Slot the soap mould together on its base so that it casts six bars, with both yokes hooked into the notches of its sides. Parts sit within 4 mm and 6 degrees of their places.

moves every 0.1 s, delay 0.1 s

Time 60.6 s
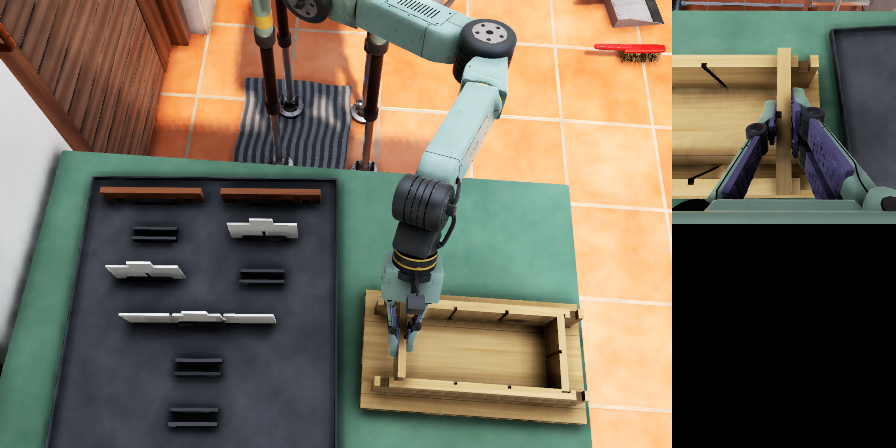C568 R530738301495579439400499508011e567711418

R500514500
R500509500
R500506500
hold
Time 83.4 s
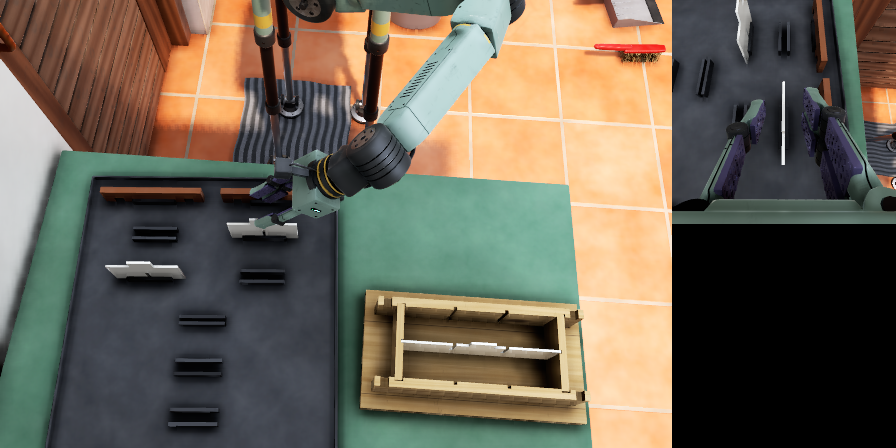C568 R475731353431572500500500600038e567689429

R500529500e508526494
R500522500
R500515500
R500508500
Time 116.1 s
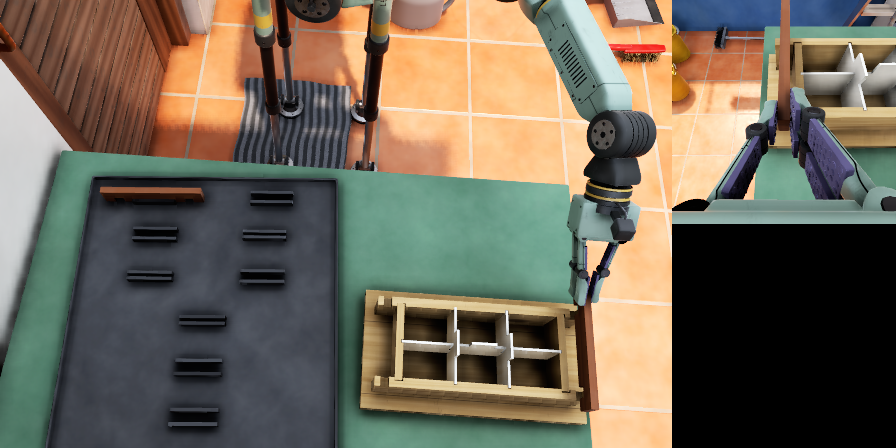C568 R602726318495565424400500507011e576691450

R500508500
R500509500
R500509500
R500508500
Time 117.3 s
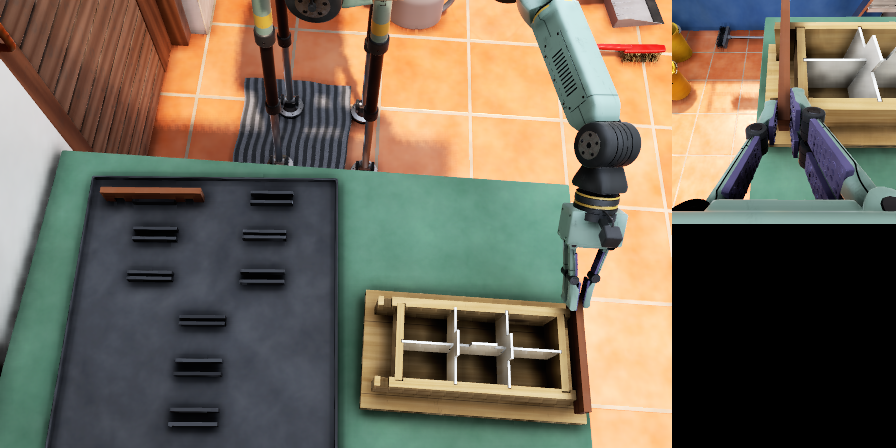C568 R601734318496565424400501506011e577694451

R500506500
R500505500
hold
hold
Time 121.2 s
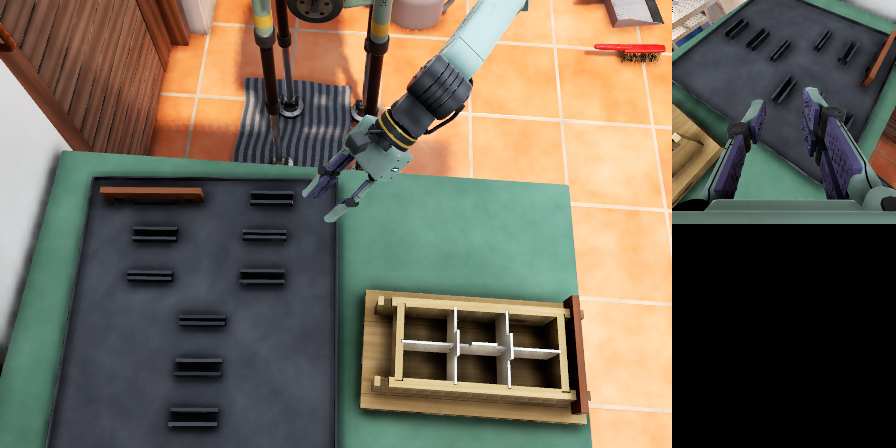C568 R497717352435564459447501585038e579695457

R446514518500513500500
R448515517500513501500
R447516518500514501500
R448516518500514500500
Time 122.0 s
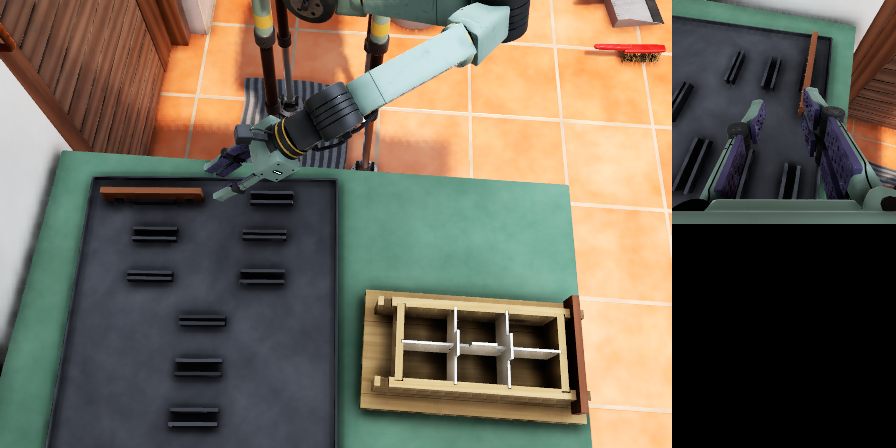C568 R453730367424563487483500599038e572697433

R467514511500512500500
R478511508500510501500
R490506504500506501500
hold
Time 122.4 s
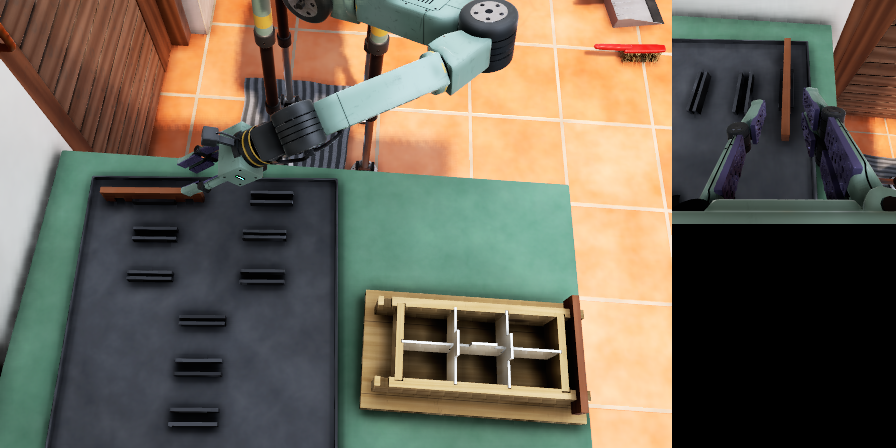C568 R441736372422563499499500600038e566700420

R500500500
hold
R500502500
R501513500
R501525500
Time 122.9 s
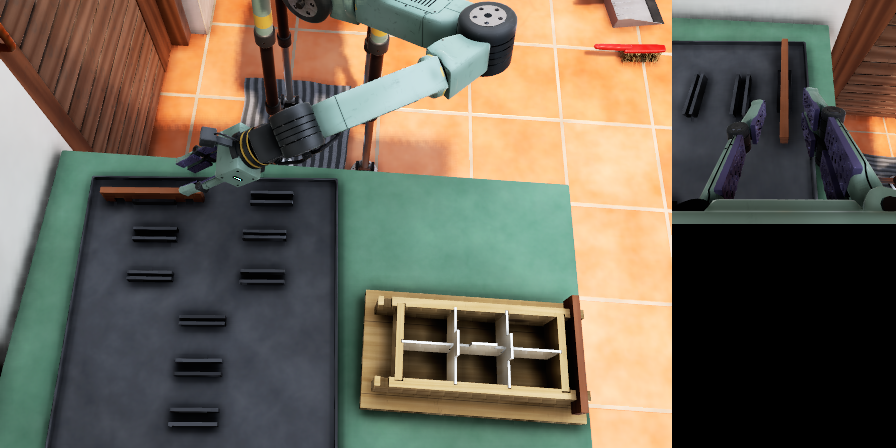C568 R441736372422563500500500600038e566702419

R500531500
R500529499
R500522500
R500515500
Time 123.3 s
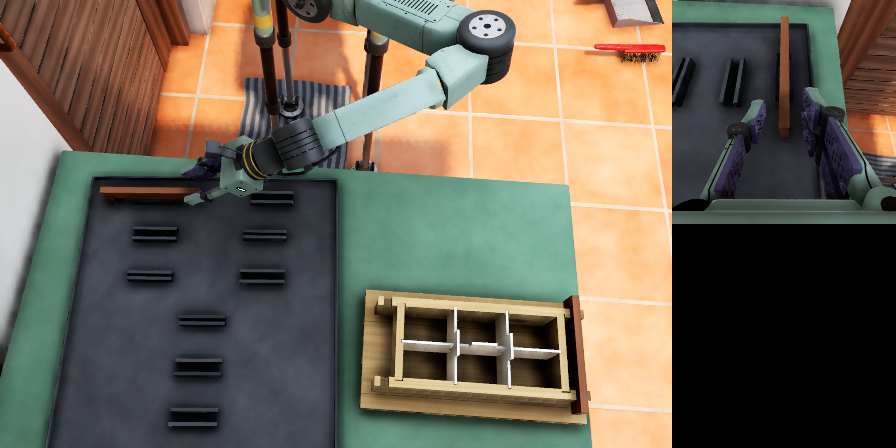C568 R441748372422563500500500600038e566707418

R500508501
R500503500
hold
hold
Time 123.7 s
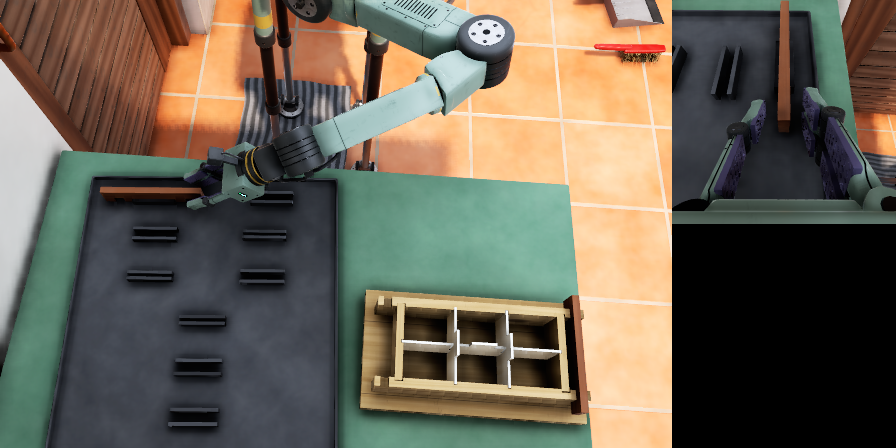C568 R441751372422563500500500600038e566708418

R500500500500500500462
hold
hold
hold
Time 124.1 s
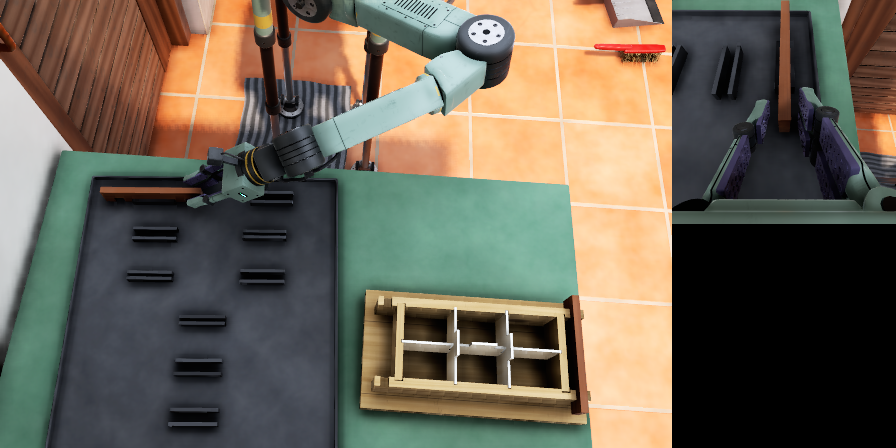C568 R441751372422563500500500600022e566708418

hold
hold
hold
hold
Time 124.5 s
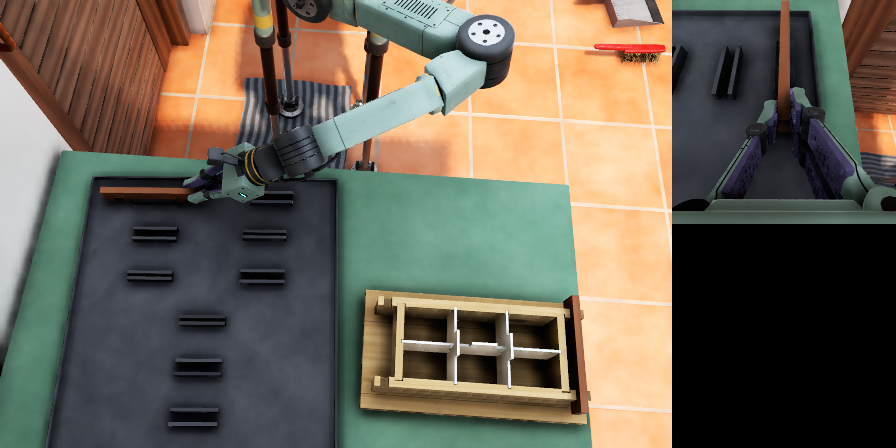C568 R441751372422563500500500600012e566708418

hold
hold
R501487499500498500500
R504476497500496500500
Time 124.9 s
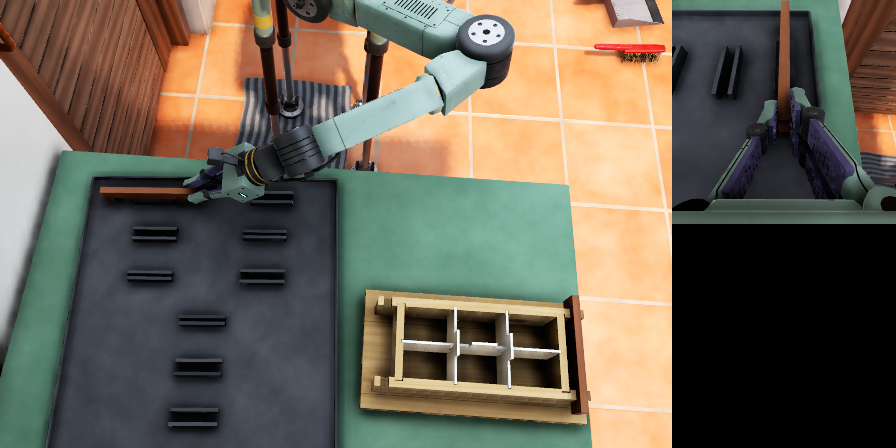C568 R441750372422563499499500600011e566707418

R514474491500489500500
R526480484500483500500
R534484480500481500500
R537485478500480500500e510474536
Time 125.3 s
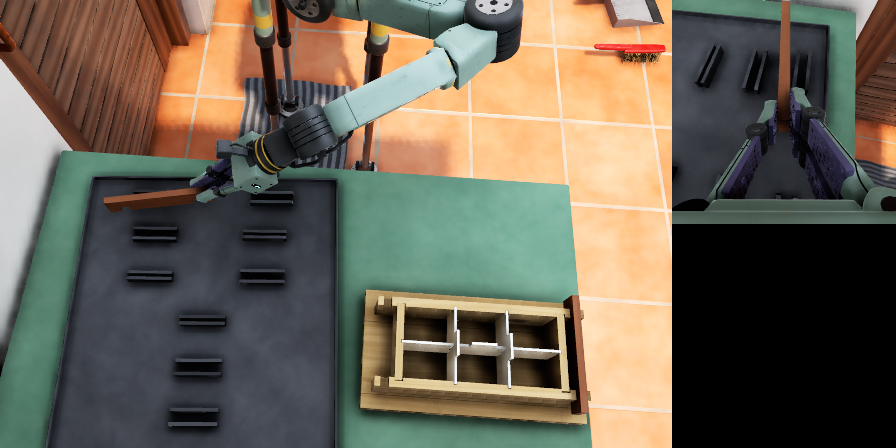C568 R448741367424563486482500598011e569700425

R539487477500480500500
R541487476499480500500e508487532
R543488475499481500500e510499527
R543489475500481500500e509501524
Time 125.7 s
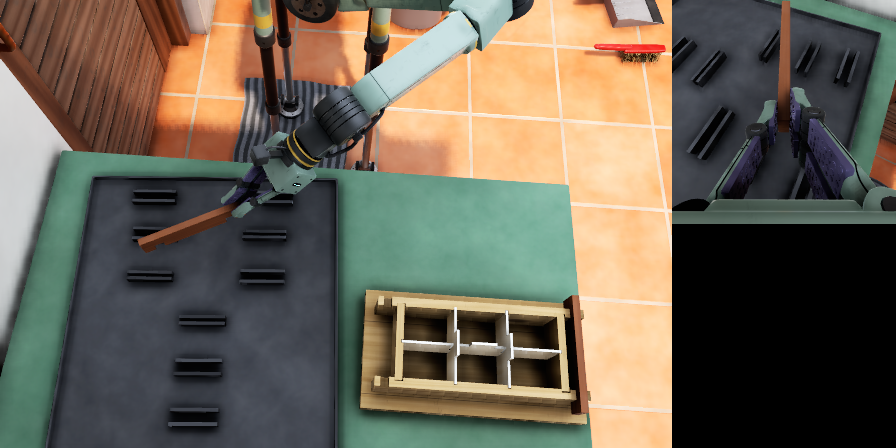C568 R465736358431563465456501590011e573691439

R544489474500480500500e507500521
R543489476500480500500e506501518
R543489475500480500500e504499515
R543490475499480500500e503501511
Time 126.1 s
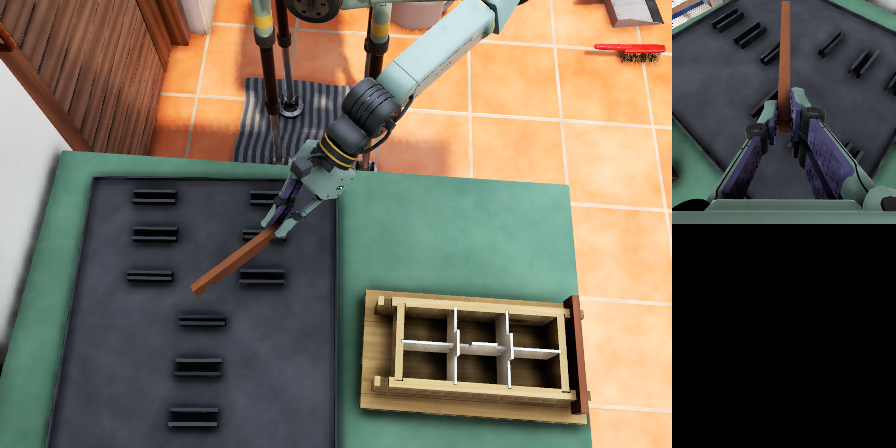C568 R483731347443563448433500574011e576692448

R544490475499480500500e503504508
R543491476500480500500e503505505
R542492476500480500500e502506501
R541492476499480500500e500501500
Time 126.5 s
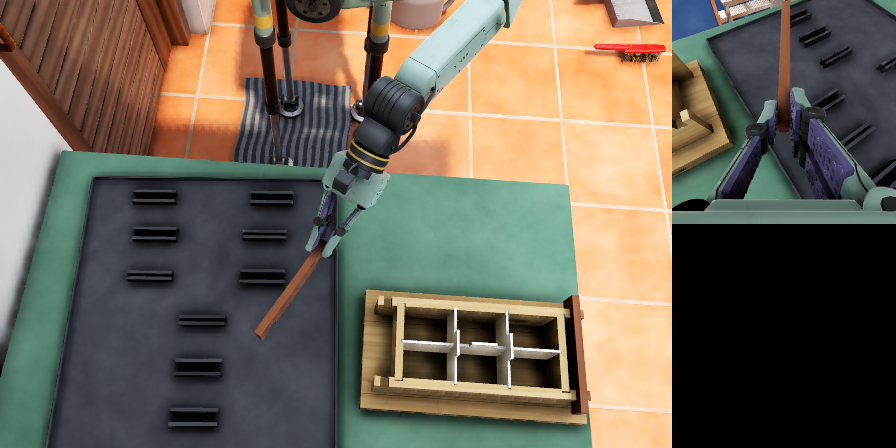C568 R501727337460563434414500552011e577693451

R541492477499480500500e500502497
R541493478500480499500e499499495
R535495480500482499500
R529498484500484500500e497496493
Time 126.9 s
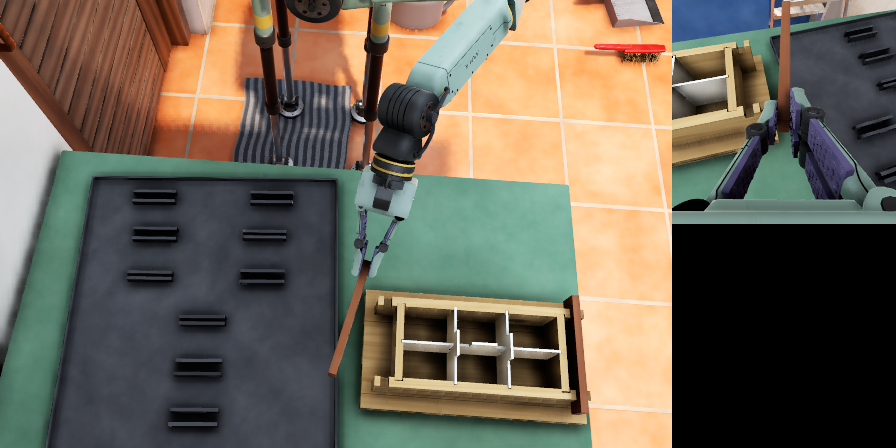C568 R518724327480563425403500526011e577695450

R521499488499486500500e499504491
R514502493500489500500e499505492
R506503496500493499500e499502495
R502504499e500501498
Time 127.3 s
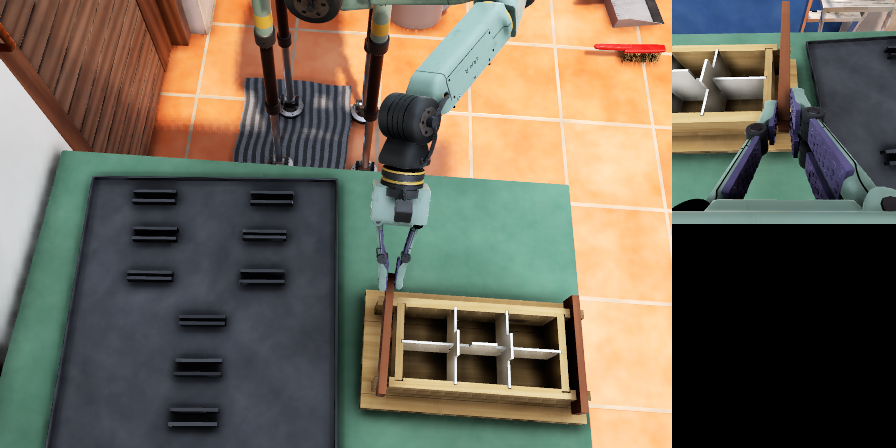C568 R526725323495563423400501507011e576695447

Re501501500
hold
hold
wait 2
R500505500499500500500
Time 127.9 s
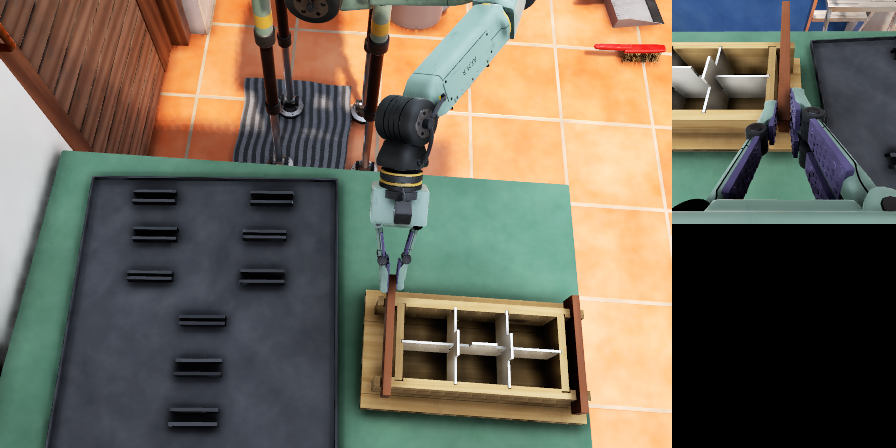C568 R526725323496563423400501507011e577695447

R499510500
R500511500
R500508500
R500508500
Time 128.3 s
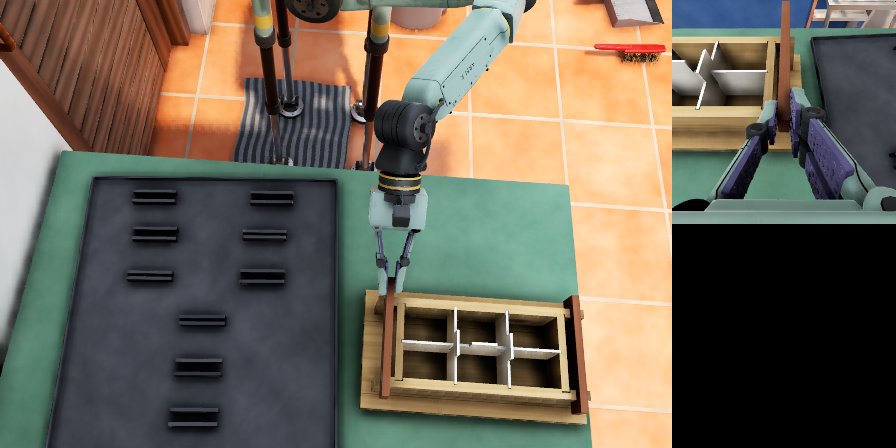C568 R526729323496563422400501506011e577697447

R500509500
R500509500
R500506500
R500503500
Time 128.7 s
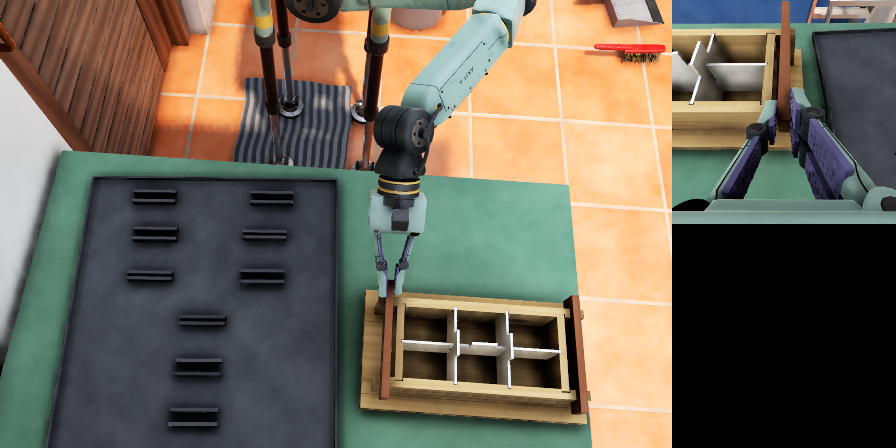C568 R526733323496563422400501506011e578698446

hold
R500500500
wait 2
R499501500
R499503500499499500500
R499505500
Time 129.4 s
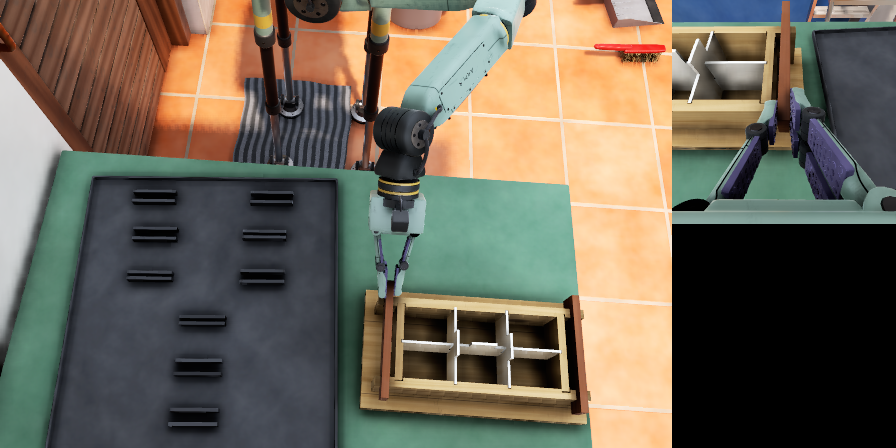C568 R526733323496563422400501506011e578699446

R500506500
R500506500
R500505500
R500503500
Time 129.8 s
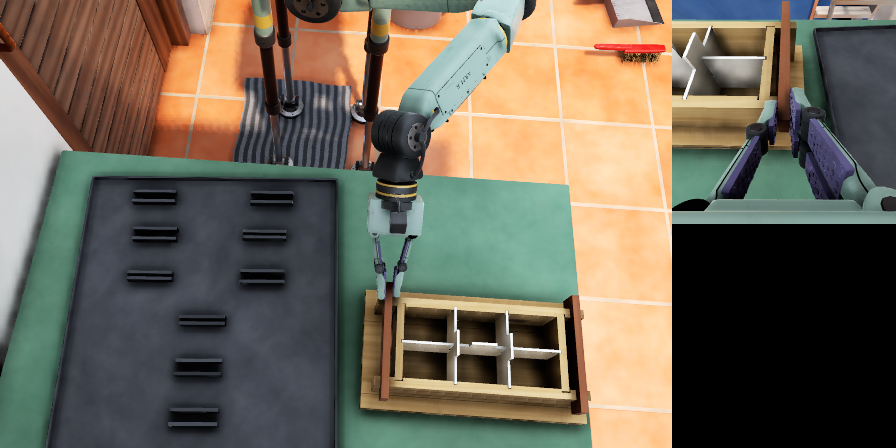C568 R525735323496562422400501506011e578700446

hold
hold
hold
R500500500500500500526
hold
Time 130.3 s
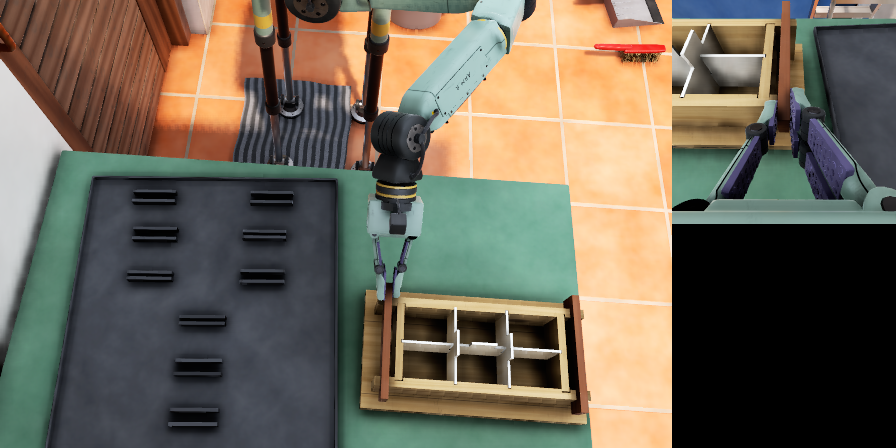C568 R525736323496562422400501506011e578700446

hold
hold
hold
hold
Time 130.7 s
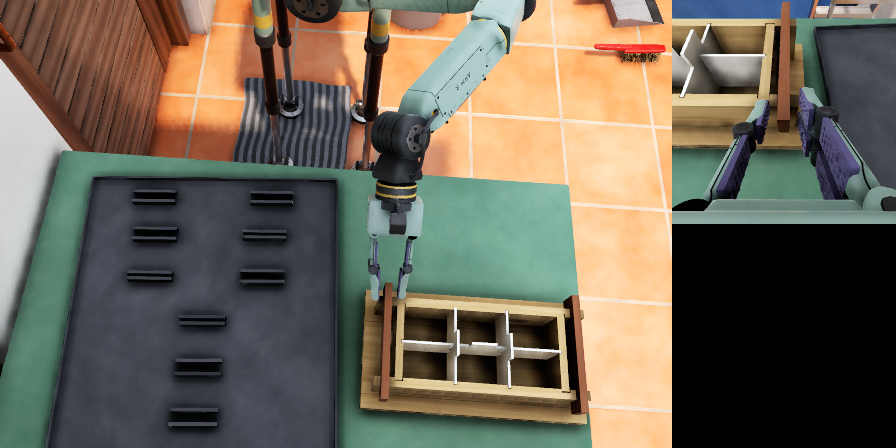C568 R525736323496562422400501506038e578700446

hold
hold
R500491500500500500540
R500480501500500500540
R500468504500500500540
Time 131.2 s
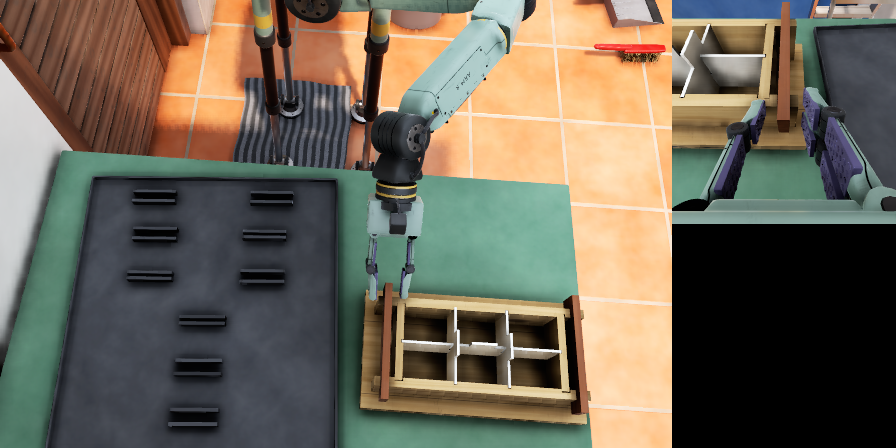C568 R525734323496562421400501506042e578699446

R500461508500500500540e495478509
R501458510500500500536e496483508
R501458510e499496503
R501458509e499498501
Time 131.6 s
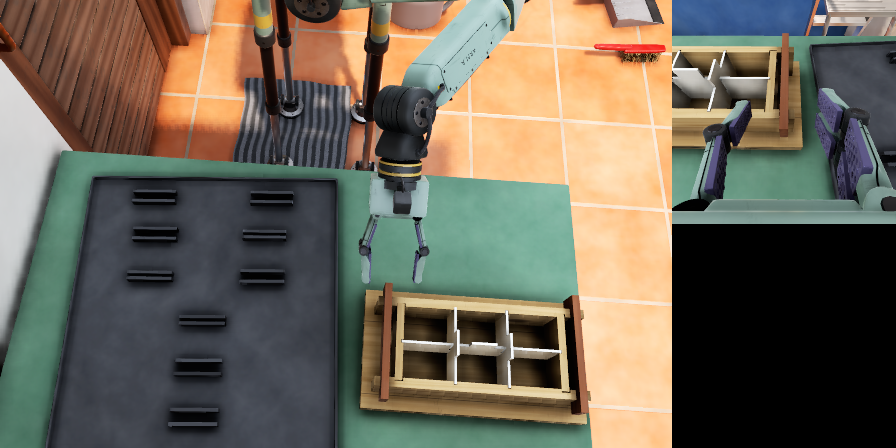C568 R526720326496562421400501506071e577693449

R500462509e497492502
R500474506
hold
hold
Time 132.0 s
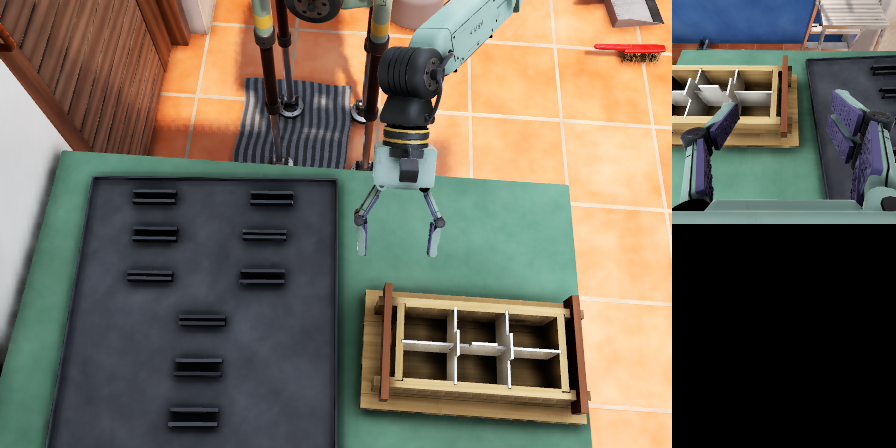C568 R526705329496562422400501506089e576691450

hold
hold
hold
hold
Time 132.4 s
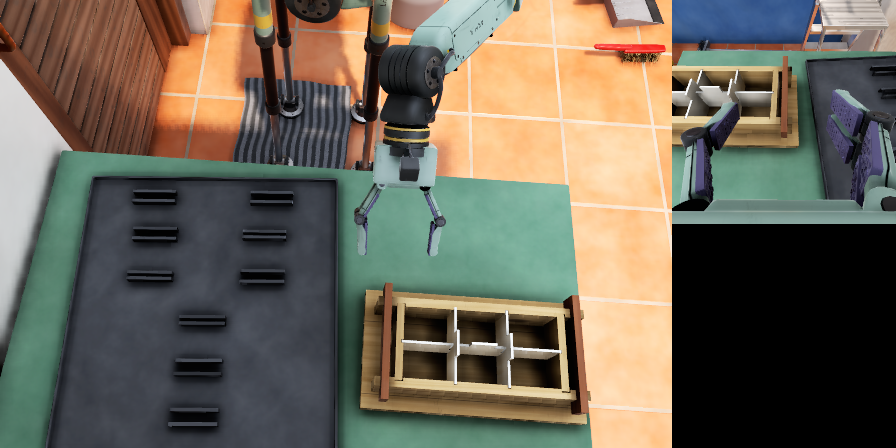C568 R526705329496562421400501506090e576691450

hold
hold
hold
hold
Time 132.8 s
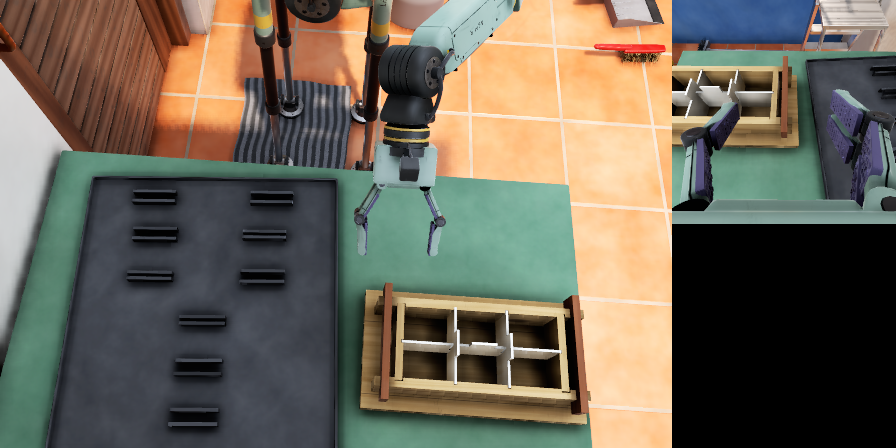C568 R526705329496562421400501506090e576691450

hold
hold
hold
hold
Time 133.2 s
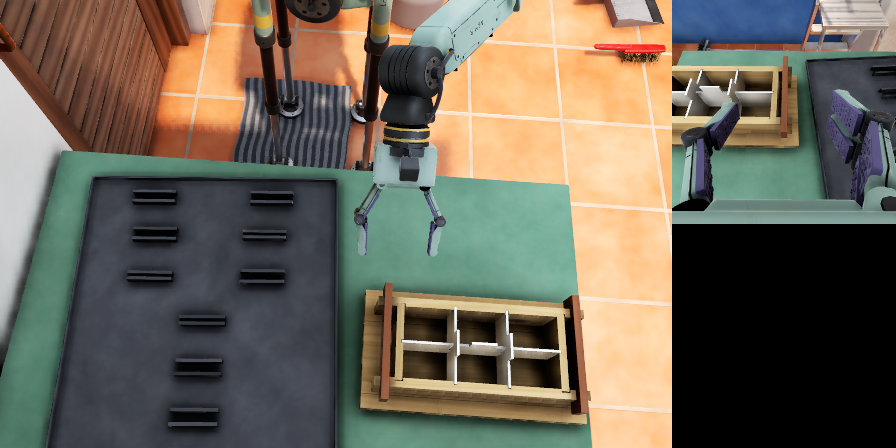C568 R526705329496562421400501506090e576691450

done
